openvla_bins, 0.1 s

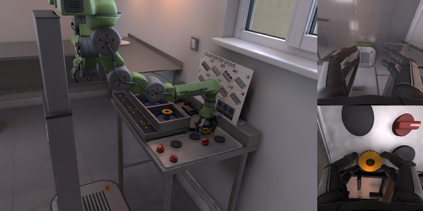R 252 134 1384, -5 90 43, -85 19 -50, 55, tips 19 -36 146, 18 36 146, -18 36 146, -18 -36 147. L -510 -175 1715, -5 90 43, 87 -17 46, 60, tips 18 38 147, 18 -38 146, -18 -38 146, -18 38 146. Base. Camera 728, 5 -90 -43

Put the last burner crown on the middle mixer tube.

128 128 128 128 128 128 71 129 131 128 128 125 128 128 125 128 128 131 128 128 128 128 128 128 128 121 128 128 128 128 128 128 128 128 128 128 128 128 128 128 128
